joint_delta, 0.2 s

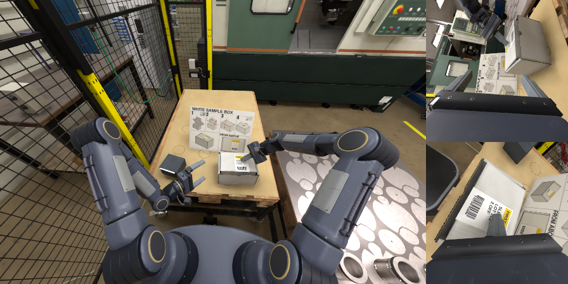R joints 17 49 13 90 13 42 35, 526 -124 288, 5 62 -78, 79 45 41, 0. L joints 21 52 -1 142 -58 -77 69, 397 87 350, 72 -68 -13, -17 0 -98, 110. Torso joints 349. Base. Head 5 48. Camera 49 6 952, 67 6 -74, 9 -100 0

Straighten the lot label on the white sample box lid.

R503508506504504484492500 L500499500500500501501500 B500500500
